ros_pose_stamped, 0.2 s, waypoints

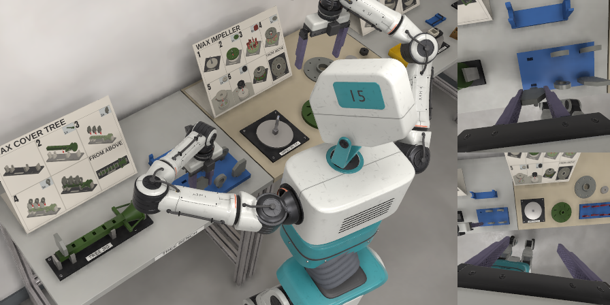R 436 -146 467, 0 0 -100, 0 -100 0, 128. L 385 265 95, 0 0 -100, 22 -98 0, 54. Base. Camera -619 803 1631, 54 -34 -77, -46 -89 7
right_pose: {position: {x: 0.4357, y: -0.1463, z: 0.4667}, orientation: {x: 1.000, y: 0.000, z: 0.000, w: 0.000}}
right_gripper: {position: 0.1280}
left_pose: {position: {x: 0.3853, y: 0.2651, z: 0.0952}, orientation: {x: 0.994, y: 0.111, z: 0.002, w: 0.001}}
left_gripper: {position: 0.0540}
base: {forward: 0.0000, left: 0.0000, turn_left: 0.000}

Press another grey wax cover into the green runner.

right_pose: {position: {x: 0.4354, y: -0.1468, z: 0.4665}, orientation: {x: 1.000, y: 0.000, z: 0.000, w: 0.000}}
left_pose: {position: {x: 0.3840, y: 0.2699, z: 0.1337}, orientation: {x: 0.995, y: 0.100, z: 0.001, w: 0.001}}
left_gripper: {position: 0.0443}
base: {forward: -0.0003, left: 0.0000, turn_left: 0.000}
